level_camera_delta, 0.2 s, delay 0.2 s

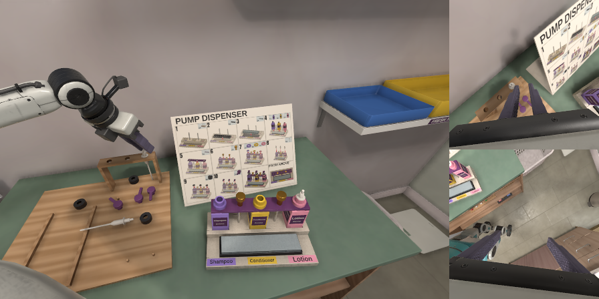R 470 188 -62, 0 100 0, 90 0 -44, 128. L -248 365 479, 18 88 43, 93 -1 -37, 25. Base. Head 26 38. Camera 575, 0 62 79, 100 0 0

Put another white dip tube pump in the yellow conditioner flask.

R500500500500500500500 L458510522500500501500 B500500500
